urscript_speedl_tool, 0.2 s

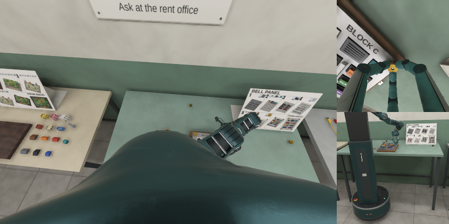R 355 798 242, 1 100 -1, 98 -1 19, 16, tips 0 -16 151, 13 8 151, -16 9 151. Base. Head -7 62. Camera 1706, 0 88 47, 100 0 0

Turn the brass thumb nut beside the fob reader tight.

speedl(in_tool([-0.002, 0.003, 0.001, 0.03, 0.02, 1.96]), a=5)
rq_move(213)
set_thumb([0.000, 0.000, 0.000])
set_index([0.000, 0.000, 0.000])
set_middle([0.000, 0.000, 0.000])
set_base([0.000, 0.000, 0.00])
set_head([0.00, 0.00])
